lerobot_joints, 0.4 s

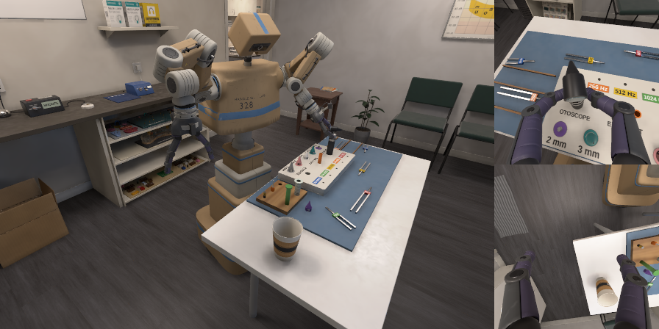R joints 138 14 124 67 65 57 99, 417 -528 251, 0 0 -100, 0 100 0, 126, tips 0 -74 146, 0 74 147. L joints 134 -6 -131 136 -75 -13 -19, 408 238 152, 61 35 -71, 49 -87 -1, 24, tips 0 19 145, 0 -22 146. Torso joints 384. Base. Camera 1064 -828 634, -68 55 -49, 62 78 2
{"right_j1.pos": 138.3, "right_j2.pos": 13.9, "right_j3.pos": 124.0, "right_j4.pos": 67.4, "right_j5.pos": 64.9, "right_j6.pos": 56.8, "right_j7.pos": 99.4, "right_grip.pos": 100, "right_thumb_x.pos": 0.0, "right_thumb_y.pos": -74.4, "right_thumb_z.pos": 146.1, "right_index_x.pos": 0.0, "right_index_y.pos": 73.6, "right_index_z.pos": 146.7, "left_j1.pos": 133.6, "left_j2.pos": -6.0, "left_j3.pos": -130.5, "left_j4.pos": 135.6, "left_j5.pos": -74.8, "left_j6.pos": -13.2, "left_j7.pos": -19.0, "left_grip.pos": 19, "left_thumb_x.pos": 0.0, "left_thumb_y.pos": 18.8, "left_thumb_z.pos": 145.1, "left_index_x.pos": 0.0, "left_index_y.pos": -21.7, "left_index_z.pos": 146.2, "t1.pos": 383.6, "forward.pos": 0.0, "left.pos": 0.0, "turn_left.pos": 0.0}

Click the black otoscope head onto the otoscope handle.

{"right_j1.pos": 138.3, "right_j2.pos": 13.9, "right_j3.pos": 124.0, "right_j4.pos": 67.3, "right_j5.pos": 64.9, "right_j6.pos": 56.8, "right_j7.pos": 99.4, "right_grip.pos": 100, "right_thumb_x.pos": 0.0, "right_thumb_y.pos": -74.4, "right_thumb_z.pos": 146.1, "right_index_x.pos": 0.0, "right_index_y.pos": 73.6, "right_index_z.pos": 146.8, "left_j1.pos": 131.5, "left_j2.pos": -6.9, "left_j3.pos": -131.7, "left_j4.pos": 134.9, "left_j5.pos": -75.0, "left_j6.pos": -14.9, "left_j7.pos": -18.1, "left_grip.pos": 7, "left_thumb_x.pos": 0.0, "left_thumb_y.pos": -16.0, "left_thumb_z.pos": 123.6, "left_index_x.pos": 0.0, "left_index_y.pos": 29.5, "left_index_z.pos": 111.2, "t1.pos": 383.7, "forward.pos": 0.0, "left.pos": 0.0, "turn_left.pos": 0.0}
